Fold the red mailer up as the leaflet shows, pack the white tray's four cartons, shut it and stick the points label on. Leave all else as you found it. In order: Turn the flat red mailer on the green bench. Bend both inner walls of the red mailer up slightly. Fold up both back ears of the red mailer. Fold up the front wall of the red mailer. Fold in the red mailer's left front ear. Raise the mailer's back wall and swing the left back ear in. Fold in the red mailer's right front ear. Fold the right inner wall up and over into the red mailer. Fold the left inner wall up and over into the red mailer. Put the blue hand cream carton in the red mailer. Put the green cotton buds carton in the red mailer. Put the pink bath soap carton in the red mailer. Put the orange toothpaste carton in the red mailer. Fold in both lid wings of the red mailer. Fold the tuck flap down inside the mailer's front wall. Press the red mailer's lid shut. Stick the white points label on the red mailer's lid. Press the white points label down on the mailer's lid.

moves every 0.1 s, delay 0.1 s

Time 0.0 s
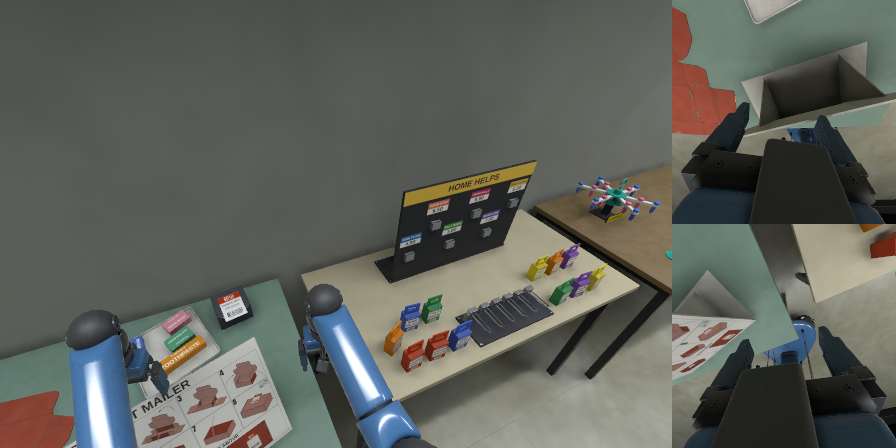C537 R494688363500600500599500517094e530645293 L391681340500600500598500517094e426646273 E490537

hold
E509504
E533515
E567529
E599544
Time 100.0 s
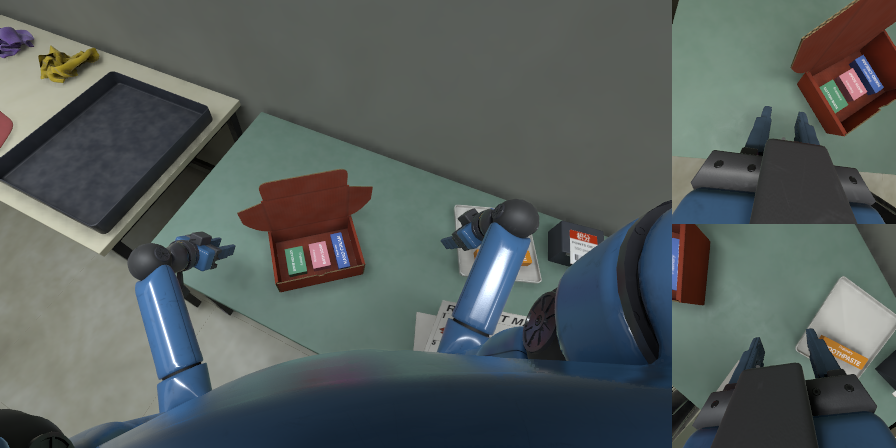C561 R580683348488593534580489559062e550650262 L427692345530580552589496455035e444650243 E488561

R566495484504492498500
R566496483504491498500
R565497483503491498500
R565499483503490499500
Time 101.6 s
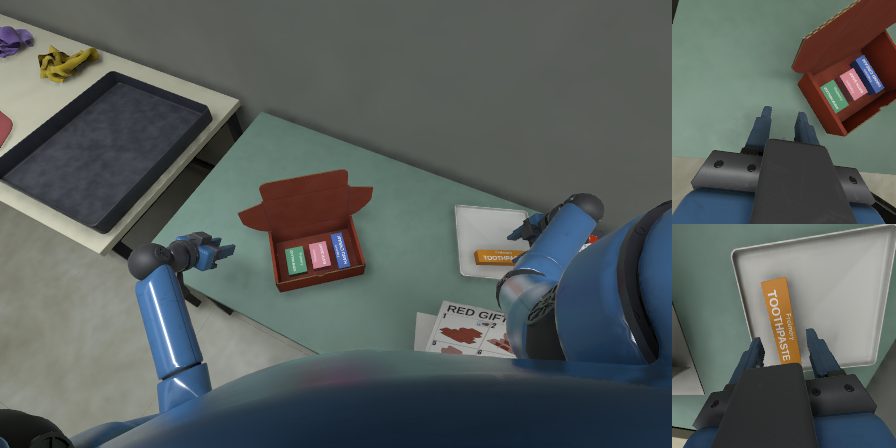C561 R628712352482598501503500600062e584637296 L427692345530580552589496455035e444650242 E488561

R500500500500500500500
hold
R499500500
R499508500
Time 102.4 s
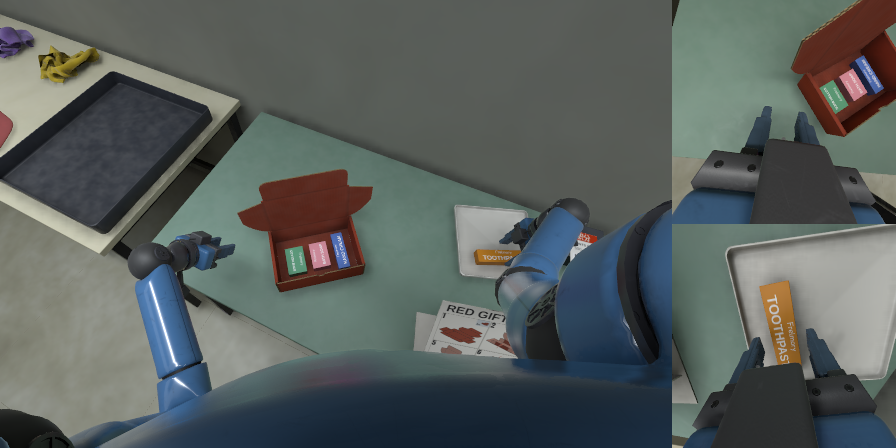C561 R626720352482598500502500600062e584637297 L427692346530580552589496455035e444650243 E488561

R500512500
R500505500
hold
hold
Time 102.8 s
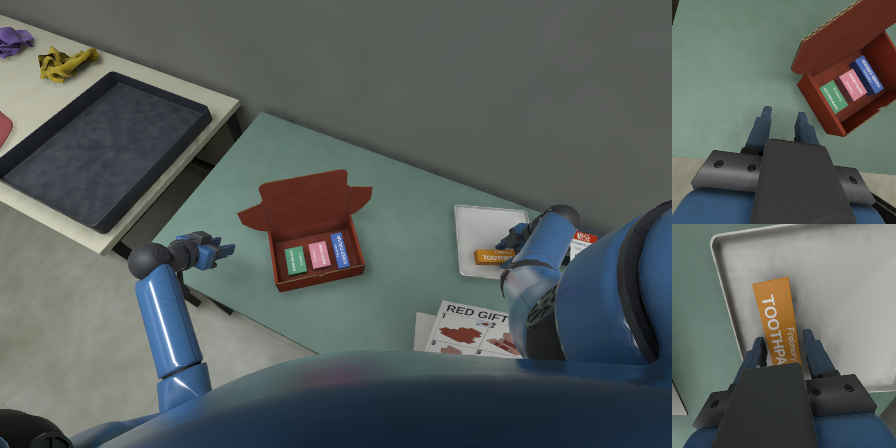C561 R626726352483599500502501600046e586635299 L427692346530580552589496455035e443650243 E488561

hold
hold
R500500500500500500494
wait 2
R501489500
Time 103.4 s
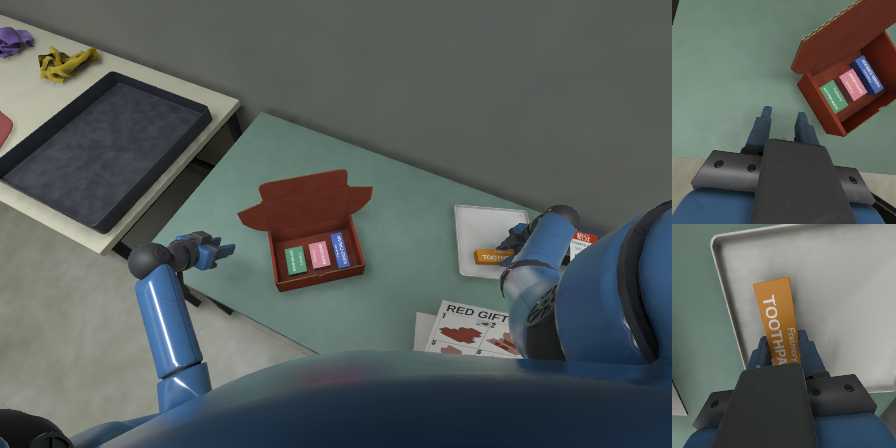C561 R626726352483599500502501600039e586635299 L427692346530580552589496455035e443650243 E488561

R502476501
R506459502502499503500 L500499500
R510445503504499506500
R516439505507499505500
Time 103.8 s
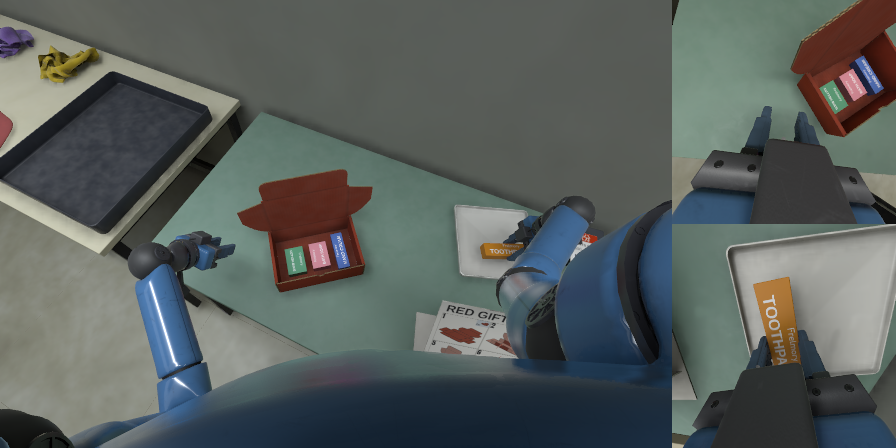C561 R628713353481598502502498600039e584637297 L427692346530580552589496455035e443650243 E488561

R520438505510499502500
R520437504514500499500
R516437502518501496500
R507436499520501494500
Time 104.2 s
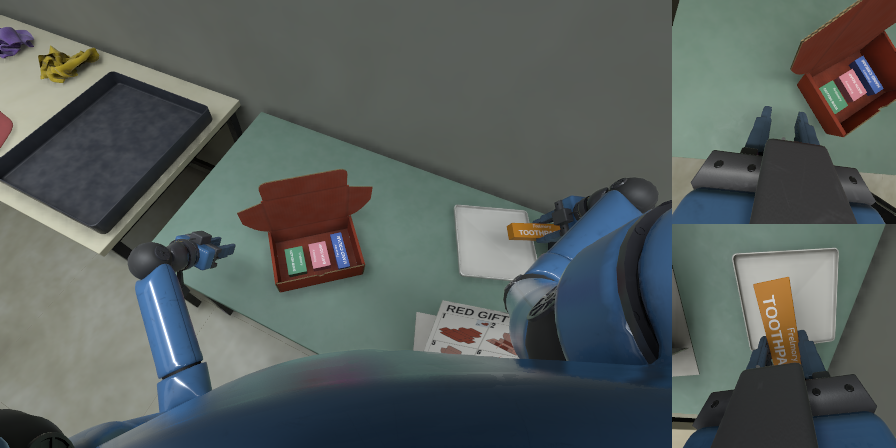C561 R636685355480596519501481598039e586637293 L427692346530580552589496455035e443650243 E488561

R496437496521501492500
R479443495520501491500
R462454495517501491500
R447472498510499494500
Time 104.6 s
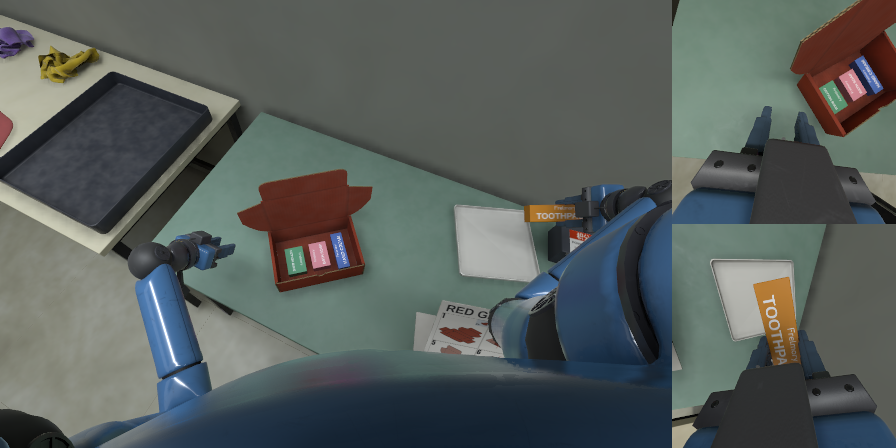C561 R631660353492588547499453588039e580643284 L427692346530580552589496455035e443650243 E488561

R438490502504498497500
R436504505499497499500 L500500500
R436511505495497501500
R437516504493497502500
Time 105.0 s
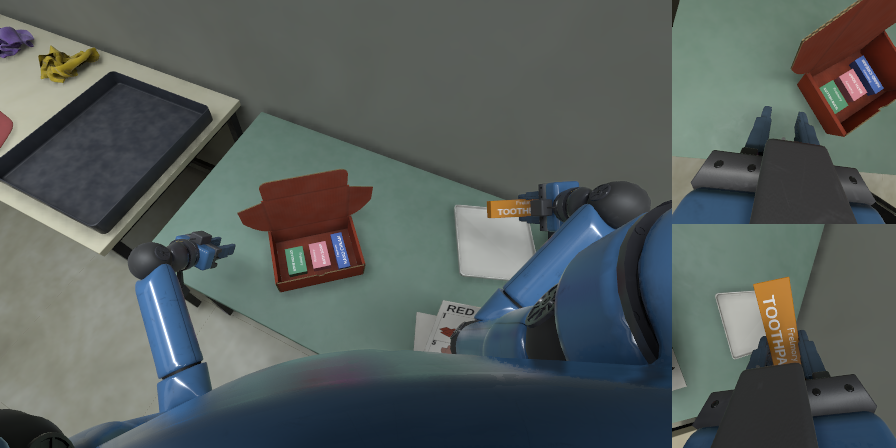C561 R605657354495586550494450586039e563649276 L427692346530580552589496455035e444650243 E488561

R438519503492496502500
R438521503491496503500
R438522502490497503500
R439523501490497503500
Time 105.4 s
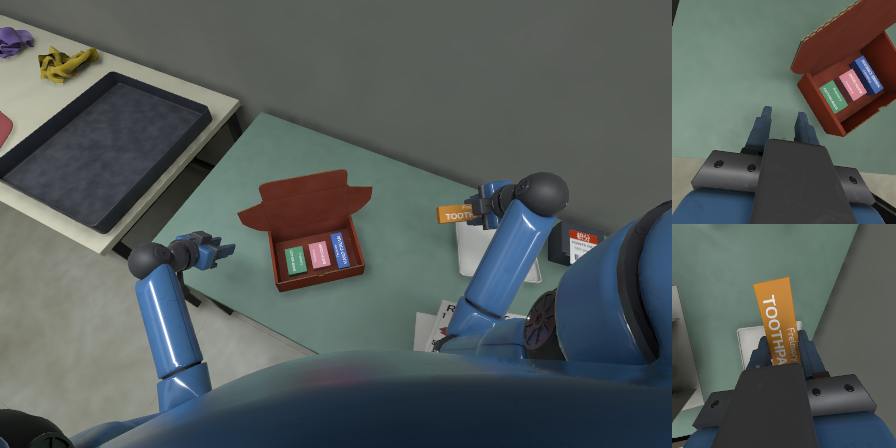C561 R577665355491592538491461592039e554650270 L427692346530580552589496455035e443650243 E488561

R439524500491496503500
R439525499491496503500
R440525498491497502500
R440525497491497502500
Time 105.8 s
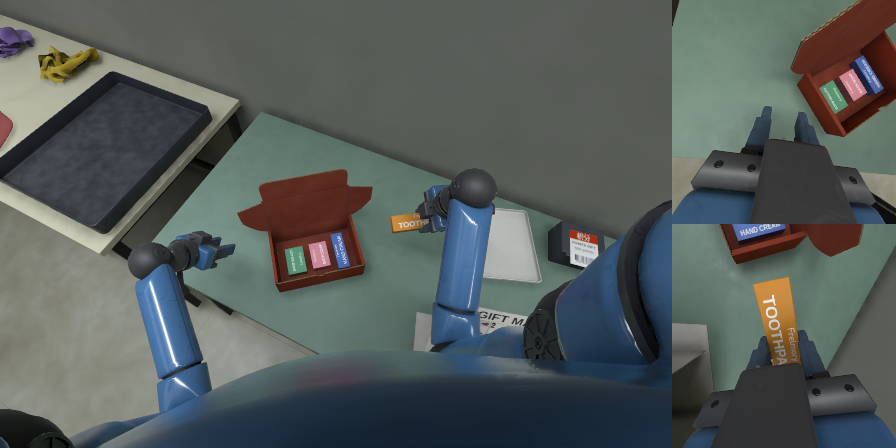C561 R551676355486596524487474596039e551650267 L427692346530580552589496455035e443650243 E488561

R440525497491497502500
R439525496492497502500
R440525496493497502500
R440525495493497501500
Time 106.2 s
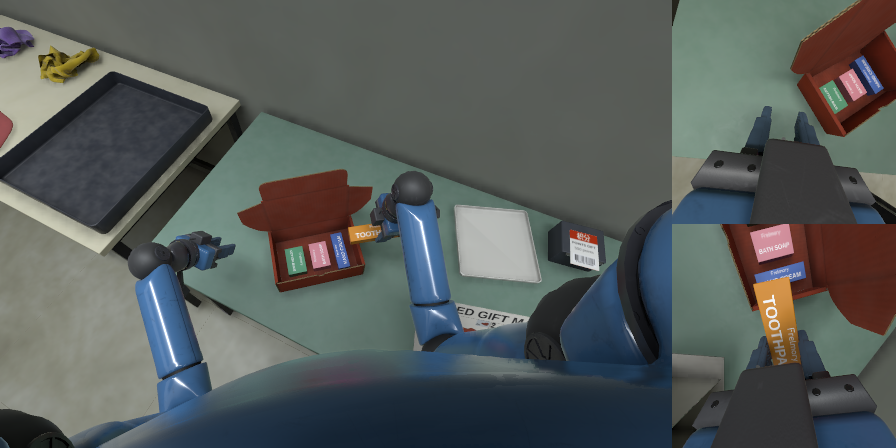C561 R524687353484598511483486598039e549650270 L427692346530580552589496455035e443650243 E488561

R440525494493497501500
R441525494494497501500
R444523495494497501500
R456517496495498500500
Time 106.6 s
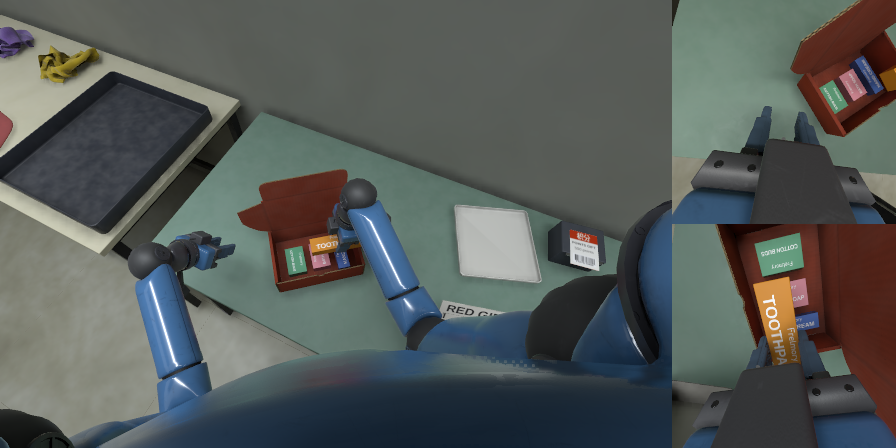C561 R499698350483599500479496598039e544649277 L427692346530580552589496455035e443650243 E488561

R471511498497499500500
R486506499
R496501499
hold
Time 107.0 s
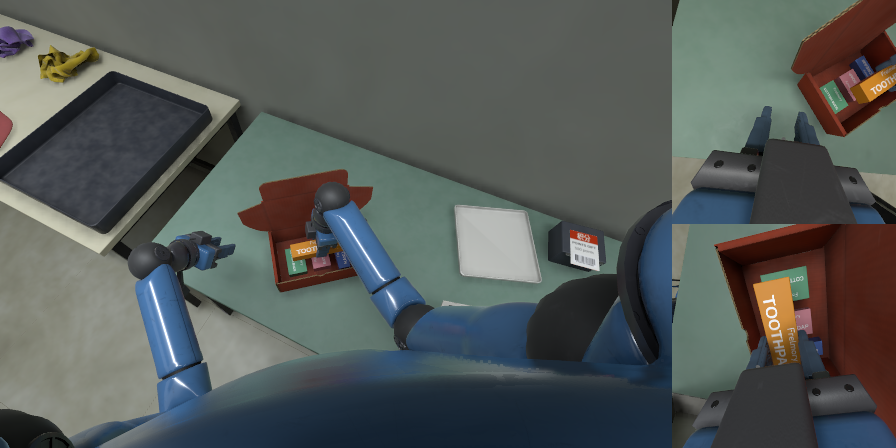C561 R488703349484599496477500597039e539647282 L427692346530580552589496455035e444650243 E488561

hold
R500507502
R499516504 L500499501501501499500
R500524503500501500500
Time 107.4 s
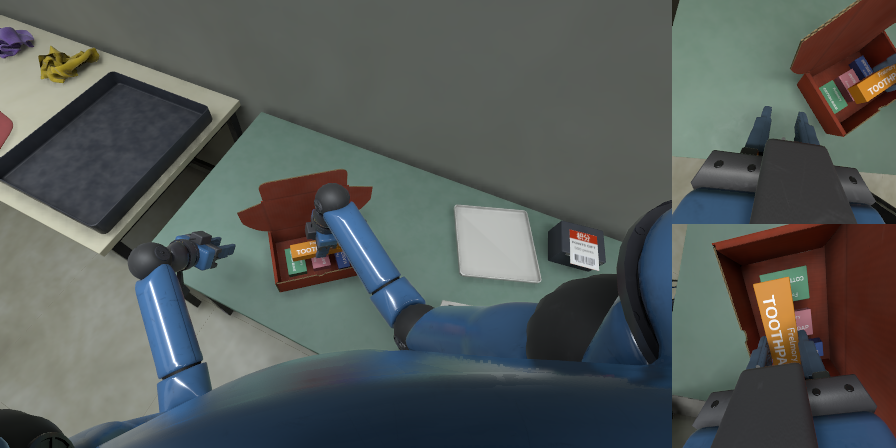C561 R488705350483599496477500597039e538647283 L427692346531580552589496454035e443650243 E488561

R500529501 L500500500500500500500
R500528500
R500522500
R500513500
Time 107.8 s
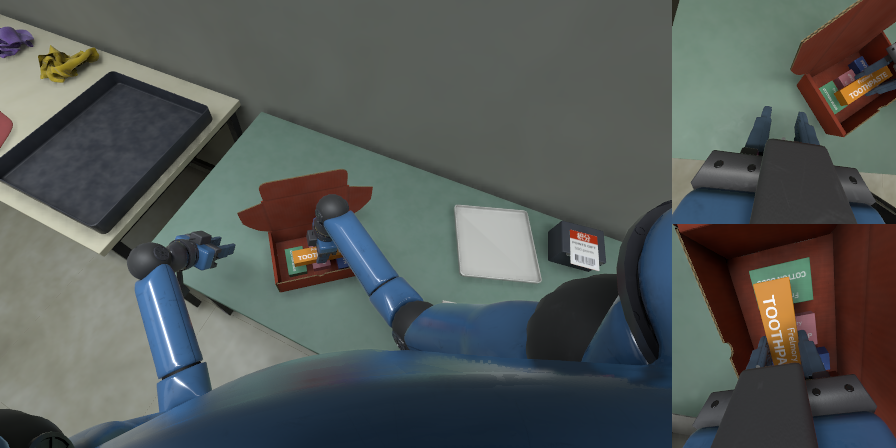C561 R488717350483599496478500598039e538647284 L427691346531579552589496454035e443650243 E488561

R500507500500500500510
R500503500500500500509
hold
hold
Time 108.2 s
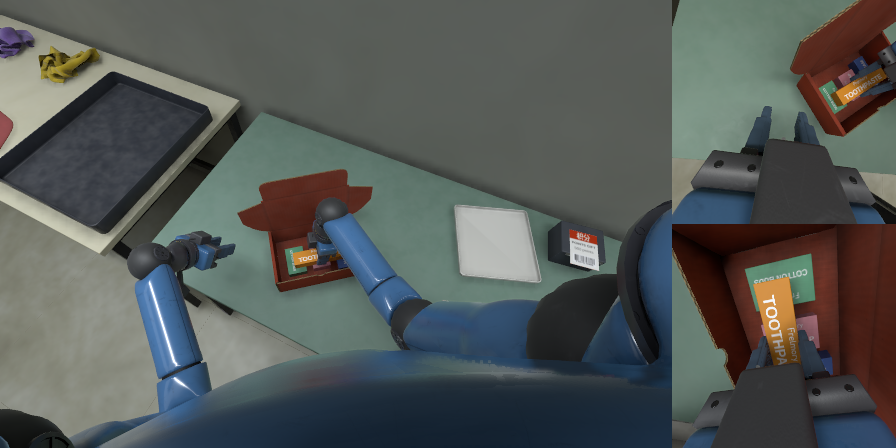C561 R488719351484599496478500598039e537647285 L427691346531579553589496454035e443650243 E488561

hold
hold
hold
hold
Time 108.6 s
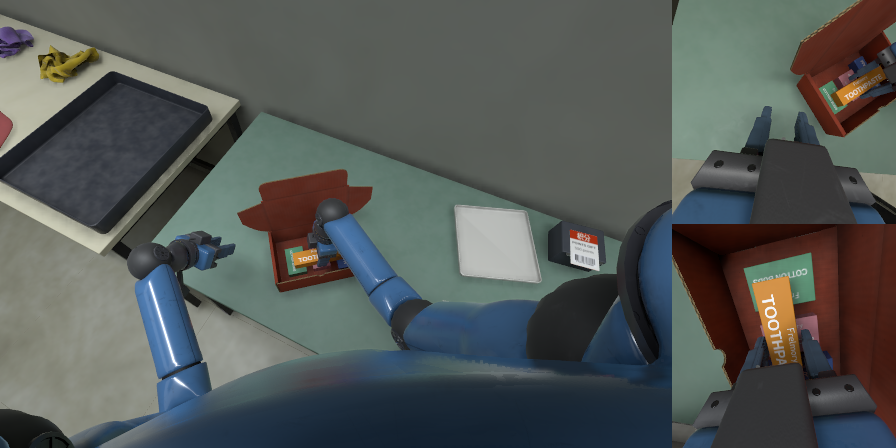C561 R488720350483599496478500598048e537647285 L427692346531579552589496454035e443650243 E488561

hold
hold
R500498500 L500498500
R500492500e500492500 L500492500e500492500
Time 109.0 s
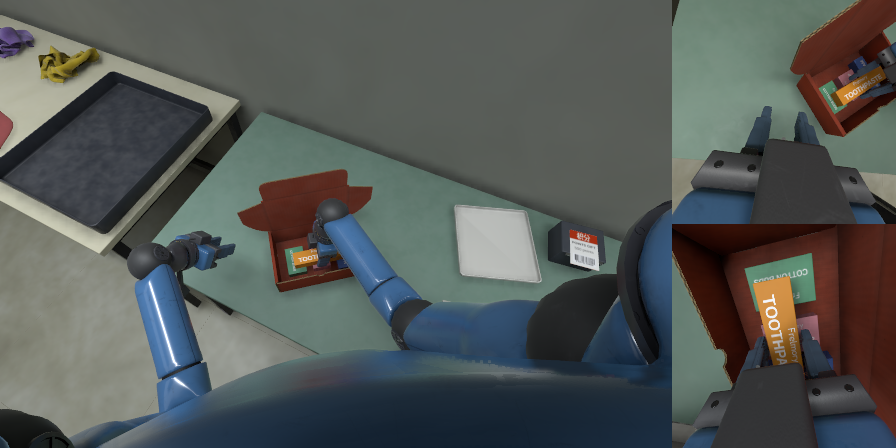C561 R488720350483599496478500598048e537647285 L427691346531579552589496454035e443650243 E488561

R500487500e500485500 L500487500e500485500
R500487500e500485501 L500487500e500485500
R500493499e500492500 L500493499e500493500
hold
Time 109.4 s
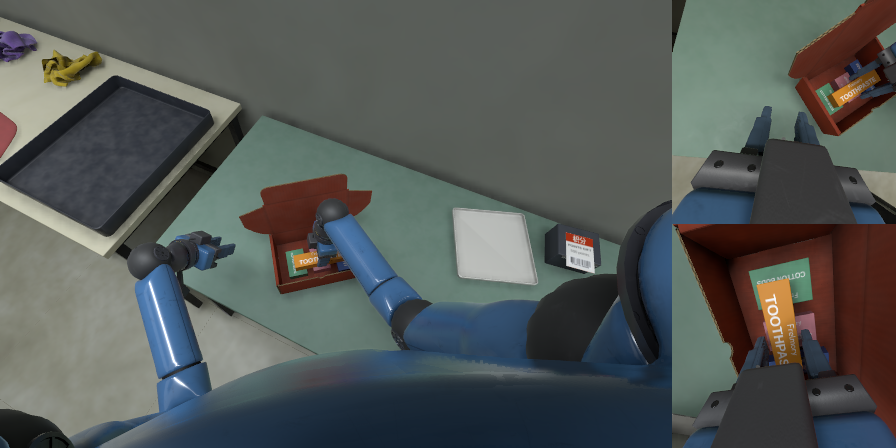C561 R488720350483599496478500598048e537647285 L427692346531579553589496454035e443651243 E488561

hold
hold
hold
R501489500500500500497 L499498504500505500500
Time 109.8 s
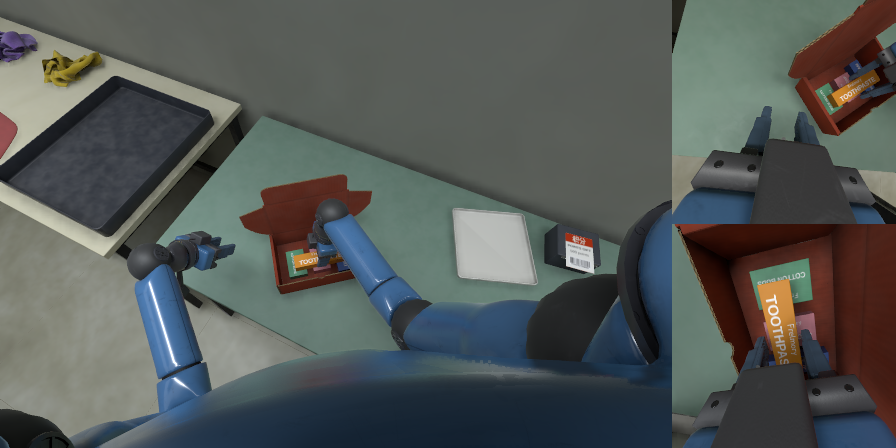C561 R488720350483599496478500598048e537647285 L427692346531579552589496454035e443650243 E488561

R503477500 L498496509501511500510
R509463503500502501500 L496495516501519500500
R518454505500504501500 L495495522501526500500
R535459509500505499500 L497494524502530500500
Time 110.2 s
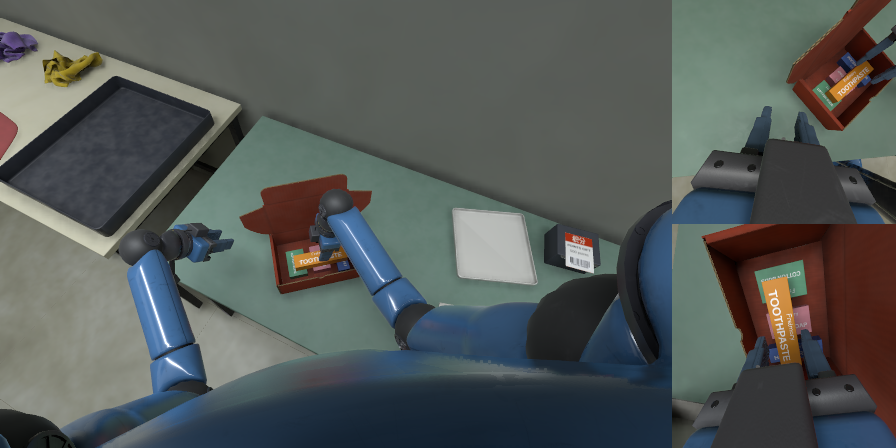C561 R491708351482598497480499598045e539647283 L426690351542579546577496436035e439650251 E488561

R551470513500506498500 L500494522502531499500
R558477515499506499500 L507495518502531499500
R559480517499506499500 L513495513502529500500
R557481523499507502500 L514496508502522500500
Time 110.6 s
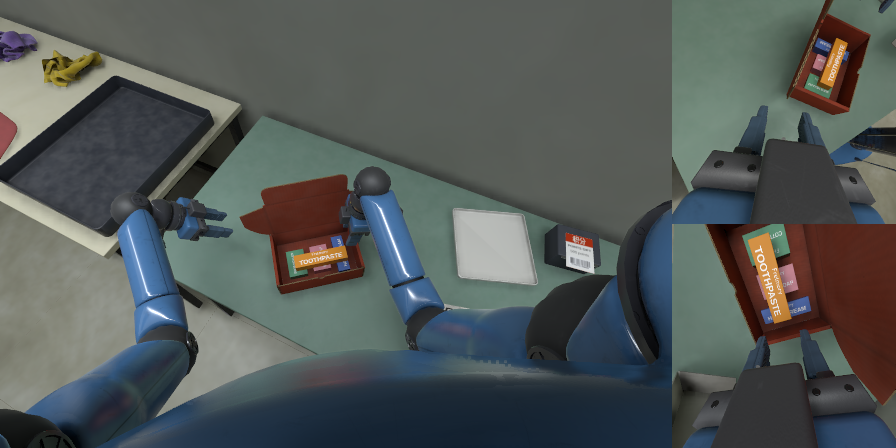C561 R512695357483599498489500599045e544648281 L428688360559577524539498408045e429643272 E488561

R553483530498507506500 L511497504502514500500
R544486539498504512500 L506499501501506500500
R532489546499501519500
R512495542498494523500
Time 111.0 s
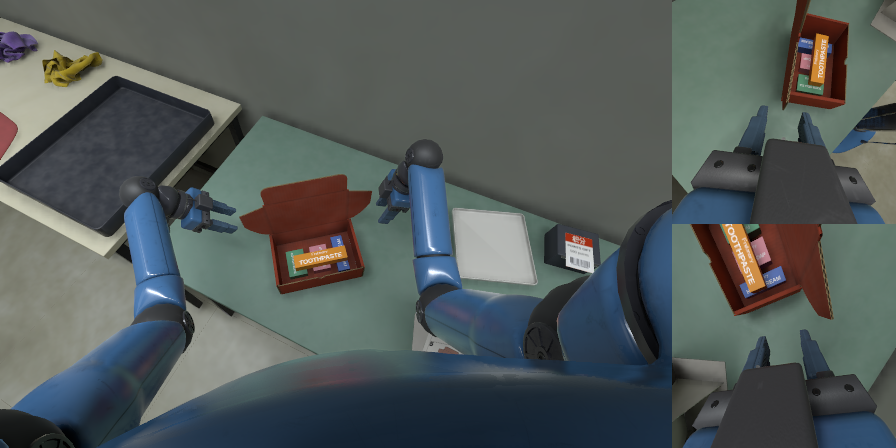C561 R533688372469595497496501600045e549646292 L431687362563576514522500402045e427639280 E488561

R494499533498487523500 L500500500500500500500
R487501519499488518500
R488501508500492512500
R493500501500495506500
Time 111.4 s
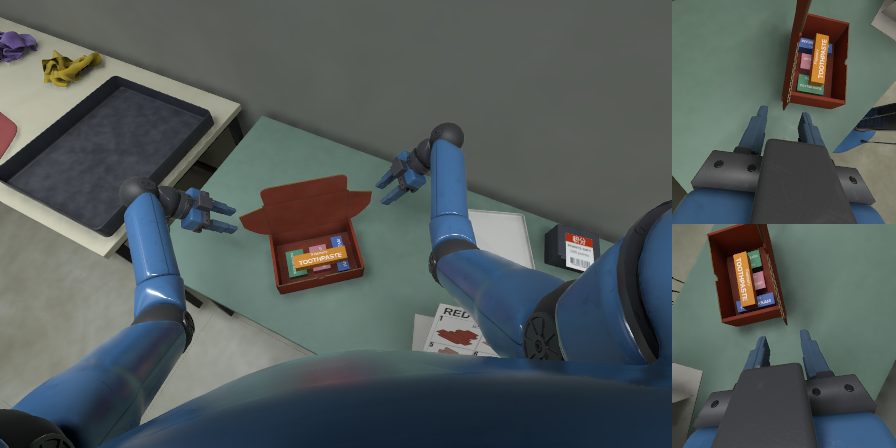C561 R531688383443581488481501598045e555637310 L431687361563576514522500402045e427639280 E488561

R498499499
hold
hold
hold
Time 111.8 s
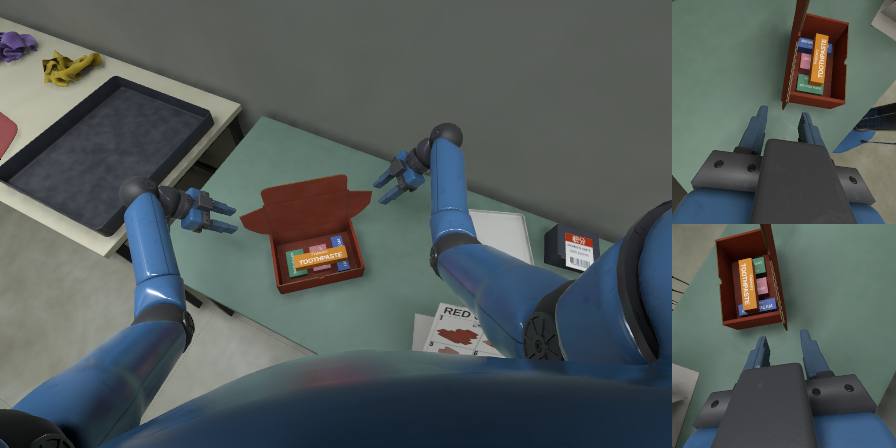C561 R530688384441579486478500597045e556635313 L431687362563576514522500402045e427639280 E488561

hold
R499500500
R499500500
hold
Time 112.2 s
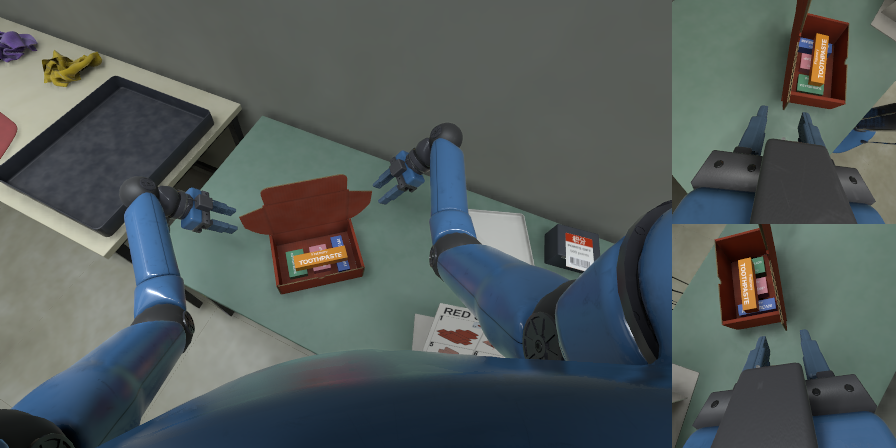C561 R530688384441579486478500597045e556635313 L431687361563576514522500402045e427639280 E488561

hold
R496501499500500499500 L505501501
R491503498501500497500 L510503502
R482505497501500496500 L517505502
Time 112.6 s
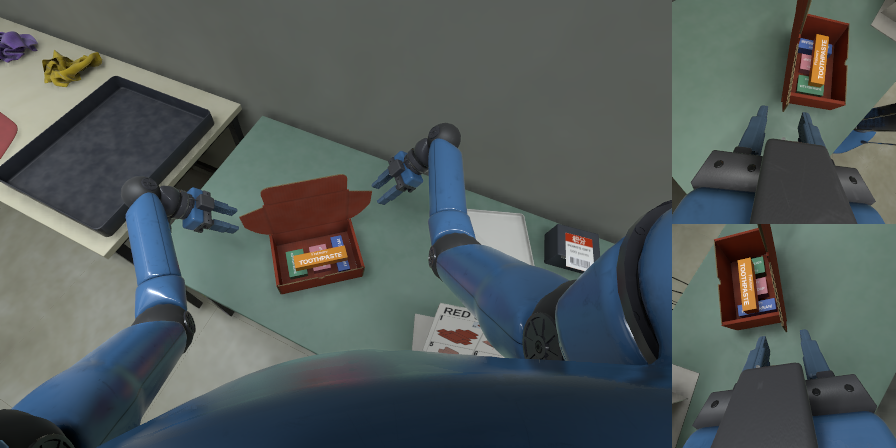C561 R529688384442580486478500597045e556635313 L433688362563576514522500402045e427639280 E488561

R477506495501500495460 L521506503500499500460
R480505495501499496460 L518505503500499501460
R487502497501499498460 L512504501500500500460
R494501499501500499500 L506502500500500500464
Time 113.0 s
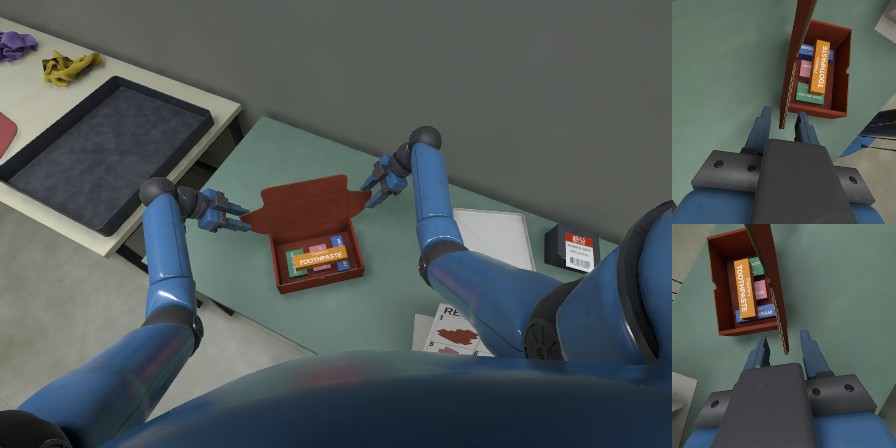C561 R521691382447584487477500597045e551637310 L440690363562577515523500403028e431640279 E488561

hold
R500500499500500500464
R500500499500501500500 L500500500500499500500
R500500497500506500500 L501499498500494500500
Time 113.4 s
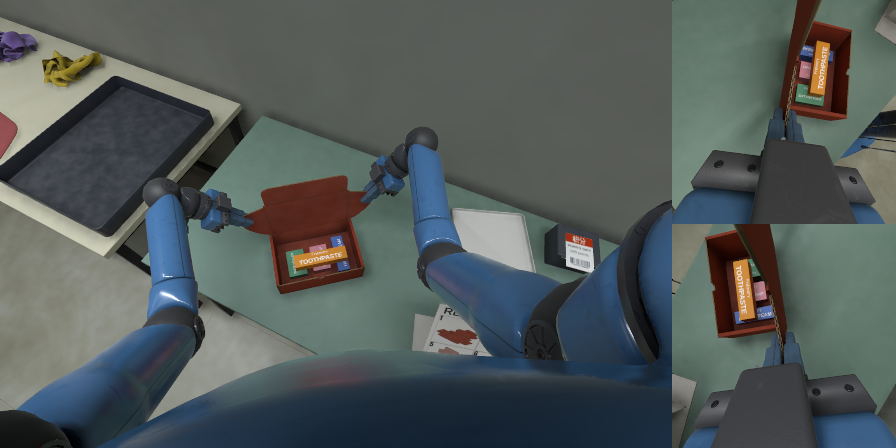C561 R519691382447584488477500597007e550638309 L441691363562577515523500403006e431640279 E488561

R500500495500512500500 L502499495500488500500
R500500491500521500500 L504500492501479500500
R500500488500529500500 L506500489500471500500
R498500485500533500500 L509500488500468500500
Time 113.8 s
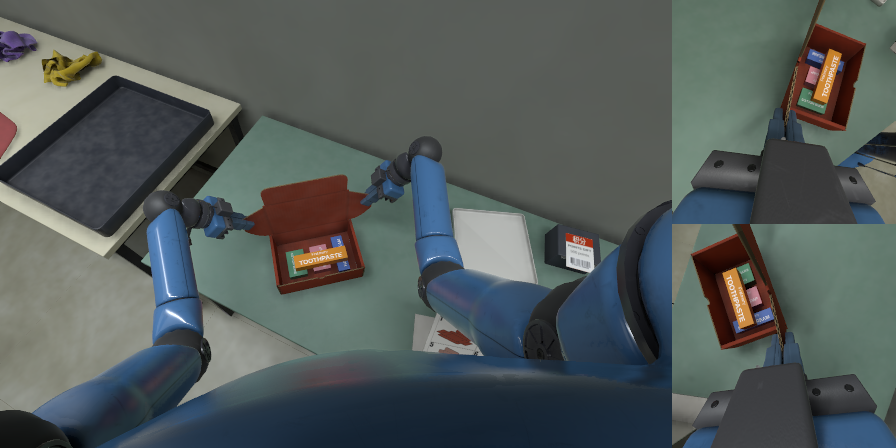C561 R520691379446584501501500600006e551642301 L442691361557577529546500411006e434644270 E488561

R496500486500534500500 L510500489500467500500
R494500487500534500500 L512500491500466500500
R492500488500533501500 L512501493500466500500
R490500489500533501500 L513501494501466500500
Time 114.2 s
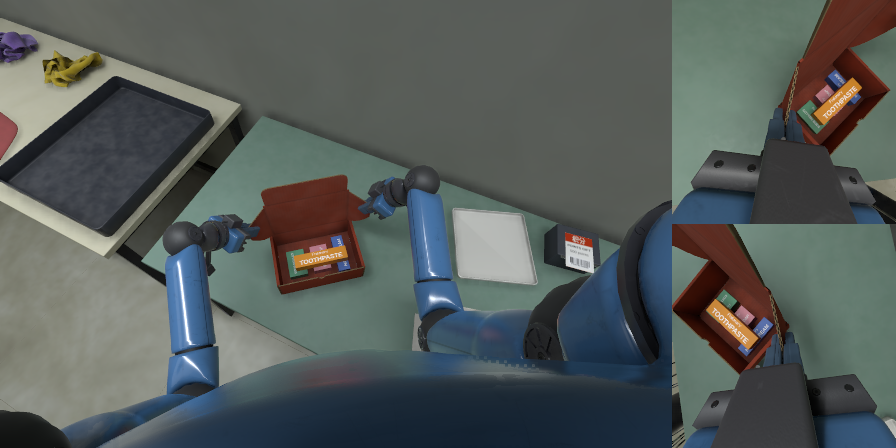C561 R518691374454584527550500587006e550649281 L446691357535577553583500445006e442650250 E488561

R489500490501533500500 L513501495501467500500
R489501491501533500500 L514501497501468500500
R489501492502532501500 L514502498502468500500
R489503491505530503500 L514503497505470500500
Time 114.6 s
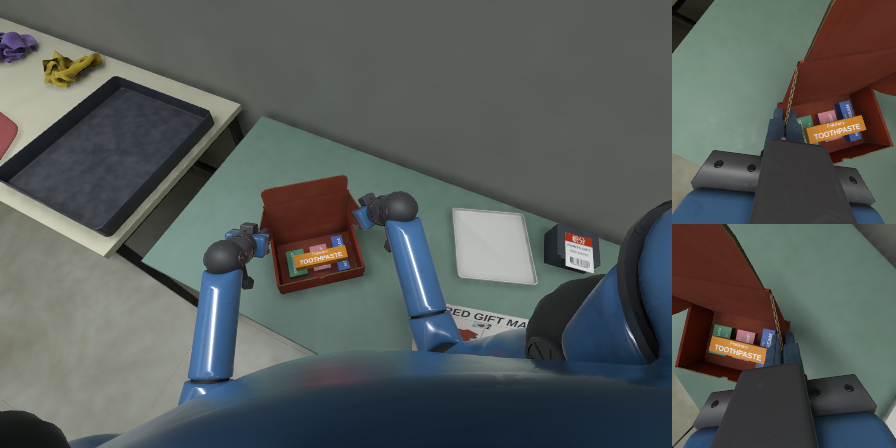C561 R514691370472584547586499552006e549650266 L451691354505576564600501492006e445650238 E488561

R490505489508527504500 L513505495509472500500
R494508487513521505500 L511508491514479501500
R499512485519512506500 L508512488519488503500
R502514484521505506500 L506514486521494504500
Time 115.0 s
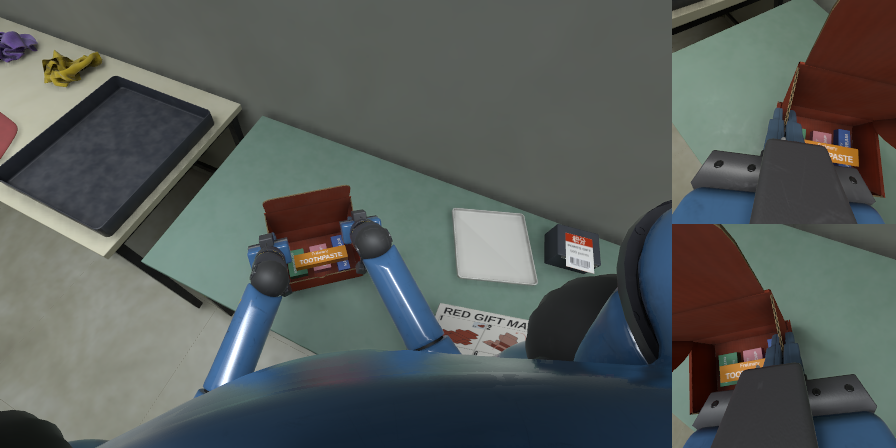C561 R511693364487572568598500518006e554650255 L456693351479564574596499528006e443650233 E488561

R502514486518502504500 L505513488518499504500
R501512491514500503500 L503512492514501503500
R501511494512499502500 L502511494512501503500
R502511494511499502500 L502511494511501503500
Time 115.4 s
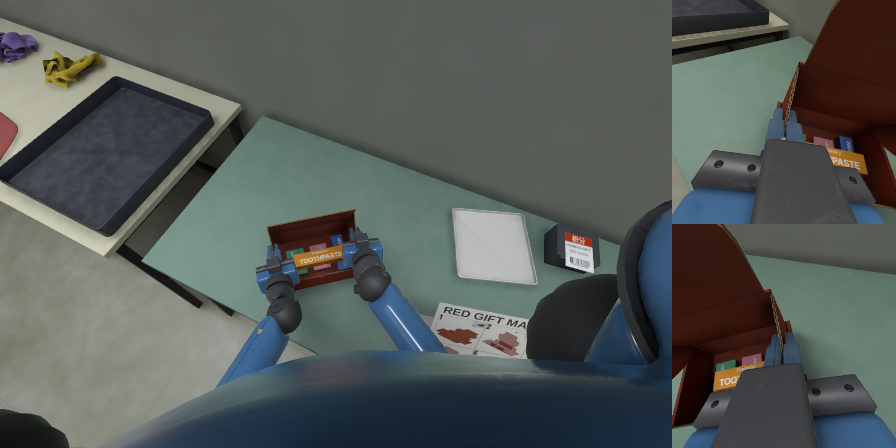C561 R512698359485551585599502516006e561648245 L458698346474541588596497529006e438649227 E488561

R502511493511499502500 L502511494511501503500
R501510494510499502500 L501510495510501503500
R500509495509498501500 L501509496509501503500
R500506496506499501500 L501506497506501502500
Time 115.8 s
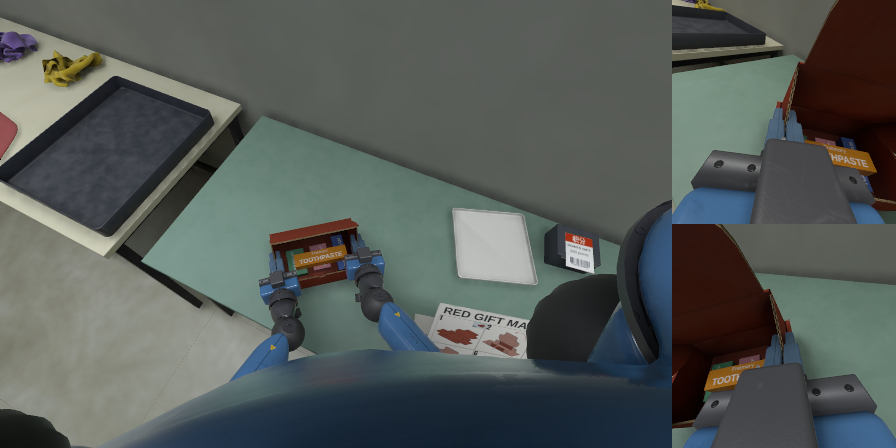C561 R513702356482536592598503518006e564647242 L458702343474524594596497527006e437649227 E488561

hold
hold
hold
R500501500500500500519 L499500501
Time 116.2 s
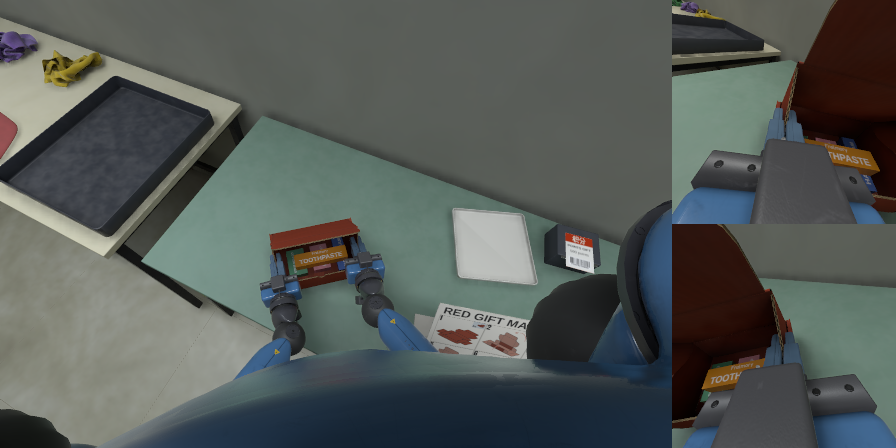C561 R513703356482532593598503518006e564647242 L458703343475520595596497527006e438649228 E488561

R500501498 L499499501
R502497489
R503492478499499498500
R498482467499494492500
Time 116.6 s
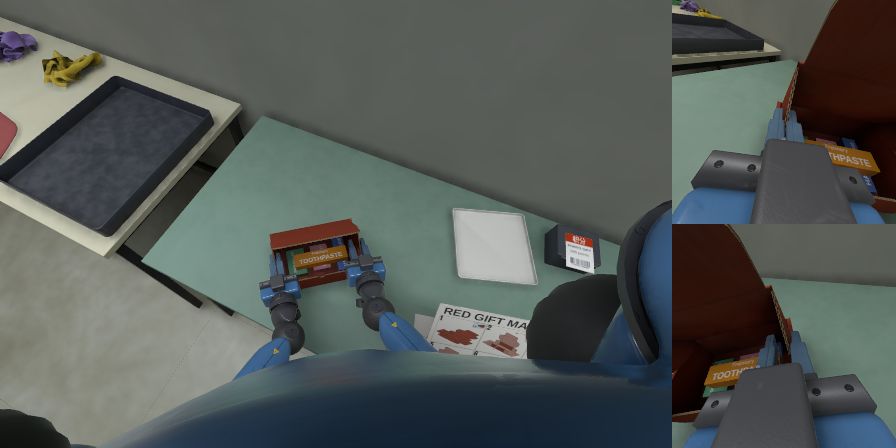C561 R514702352482533593598502519025e565647241 L458702343475521594596497526006e438649228 E488561

R492474461499490485533
R486470466499487480500
R481469474498485477500
R479469480497483476500
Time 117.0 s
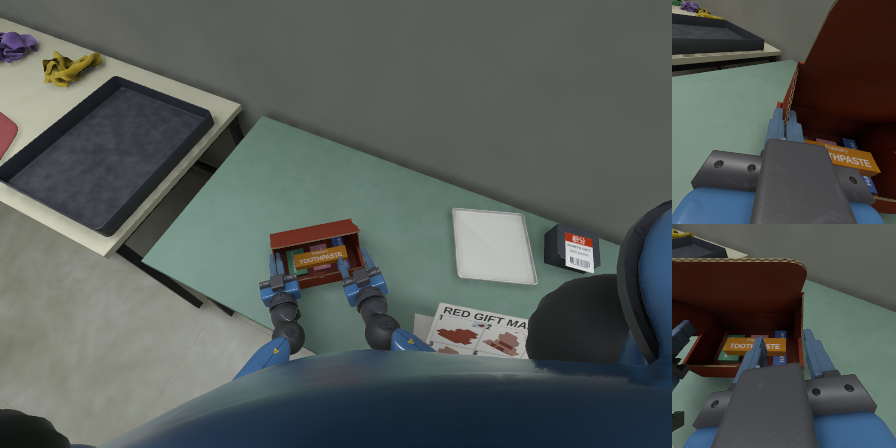C561 R510691338476540589592480534058e579641236 L458702343475521594596497527006e438649228 E488561

R479470484497483475500
R478469489497483475500
R476468494496482474500
R475469500495482473500
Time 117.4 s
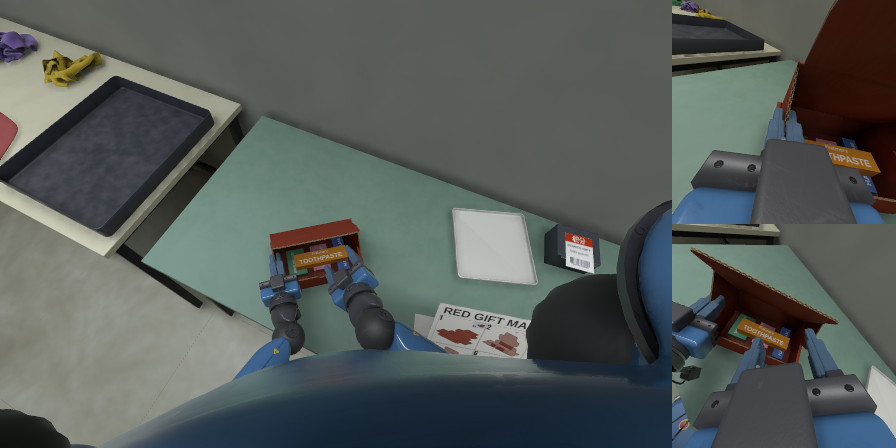C561 R500677331472554579567452557058e585641240 L458702343475521595596497527006e438649228 E488561

R473471507494481473500
R473472514494480473500
R474475520494480473500
R475479525493480473500
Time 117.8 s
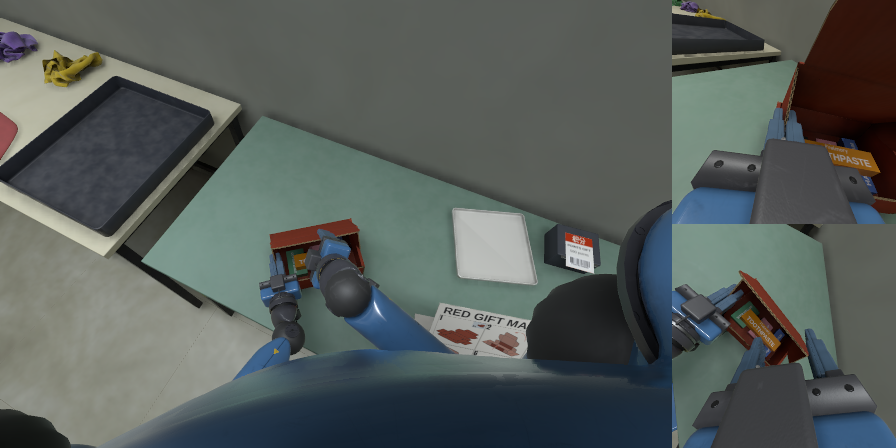C561 R489664335476571566525438575058e568648251 L458702343475521595596497527006e438649228 E488561

R475484530493479473500
R479493531495482478500
R487511527497490488500
R495524516
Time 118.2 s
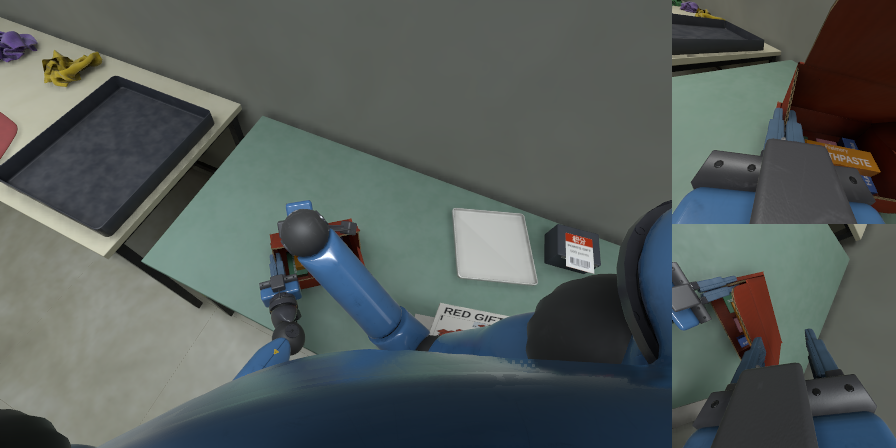C561 R479660347486583554482444581058e542650269 L458702342475521595596497526006e438649228 E488561

R502525498
R506523485499500500500
R506524482493500498500
R504528485487500496500
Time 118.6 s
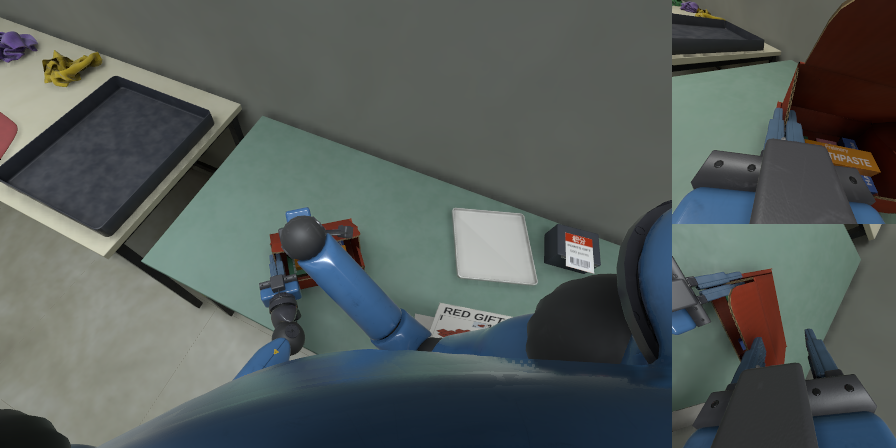C561 R479670346487585552480447582057e543650269 L458703343475520595596497526006e438649228 E488561

R502531490483501496500
R501532495483501496500
R501532501484500496500
R500529503487500497500
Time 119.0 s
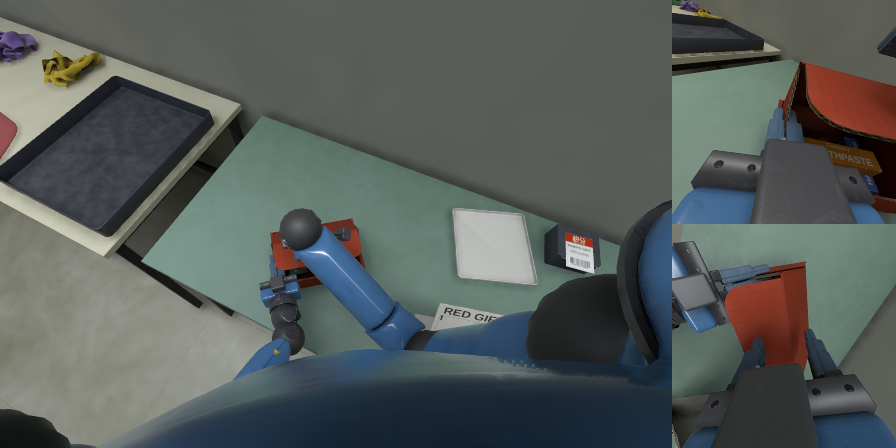C561 R480683343493595531478468592057e541650271 L458703342475521595596497526006e438649228 E488561

R500520504492500498500
R500511502496500499500
R501502498
R502495495501500501500 L500499500500499500514
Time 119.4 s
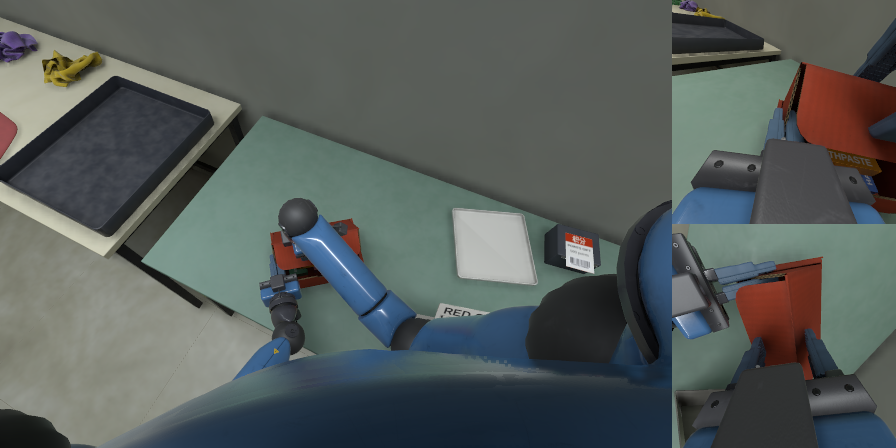C561 R479689344496598520477479595058e537648276 L458703343475521594596497526006e438649228 E488561

R502494494503500501500 L500499499
R502496494
R502500494
R501503495 L501501497498500500500
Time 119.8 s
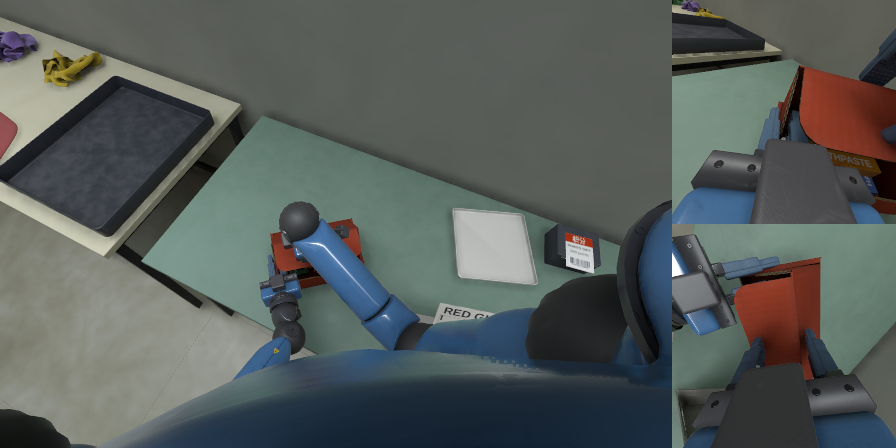C561 R480686342495597523477477594058e538649275 L458702343474521594596497527020e438649228 E488561

L502505490491501499500
L505509480485503498500
L508511466484503497500
L506511461485504497500
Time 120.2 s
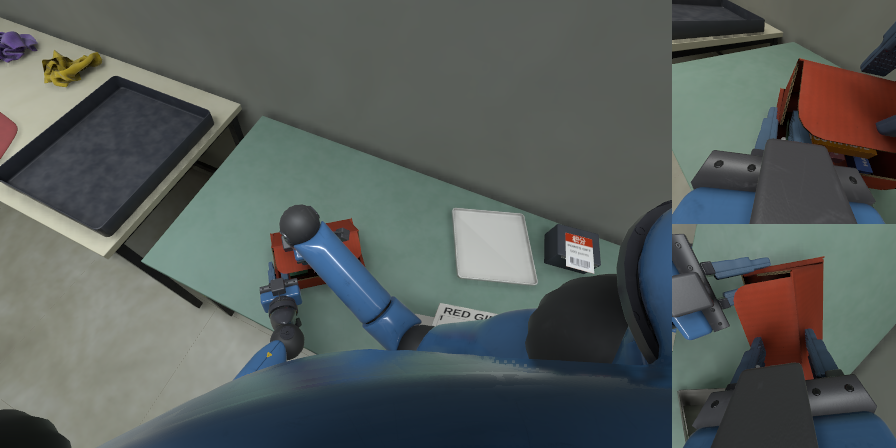C561 R480687341495597523477477594058e539649274 L460705336477536591597499525020e435649224 E488561

L497509470488508495500
L488505485491509494500
L482503500495508494500
L481502512498507495500
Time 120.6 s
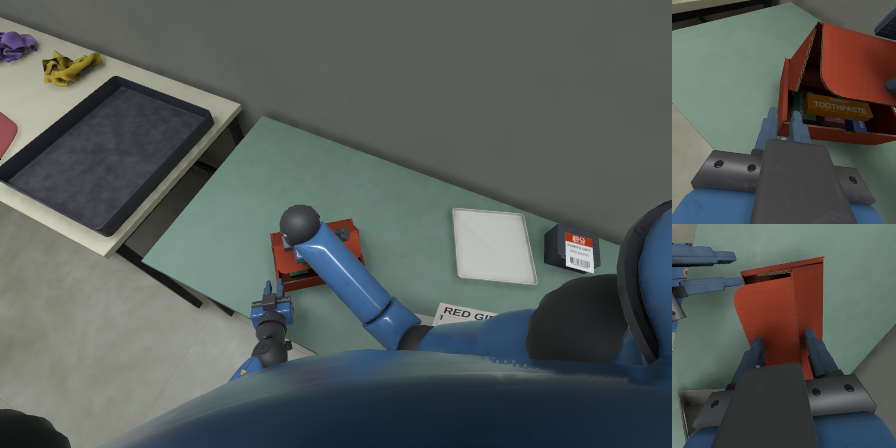C561 R480687341495597523477477594058e539649274 L458708326490552585599495515020e429645213 E488561

L487503522
L496505526
L500507518
L500509505
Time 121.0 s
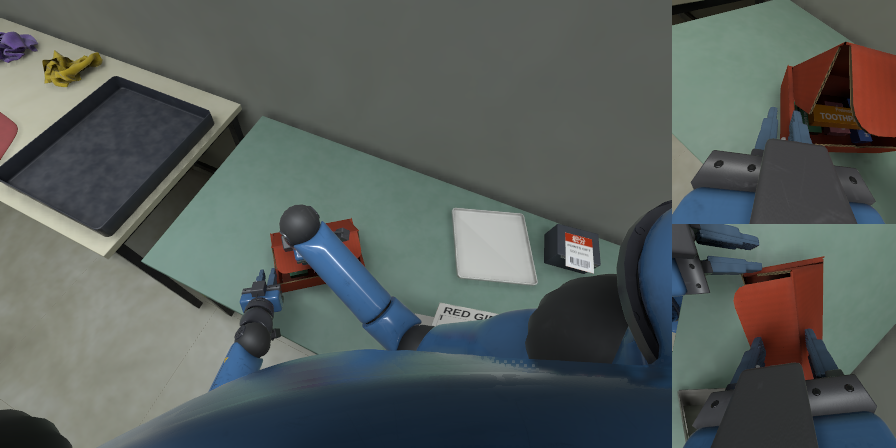C561 R480687341495597523477477594058e539649274 L453710335496553585599492510020e438646213 E488561

L500510498
L500508497
L500506497
hold
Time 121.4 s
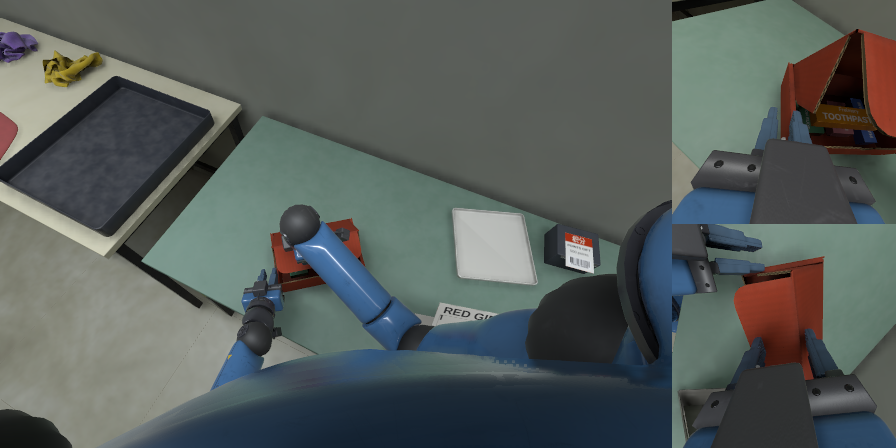C561 R480687341495597523477477594058e539649274 L453713335496552585599491510020e439647216 E488561

hold
R500501501
R500502502
R500504504499501500500
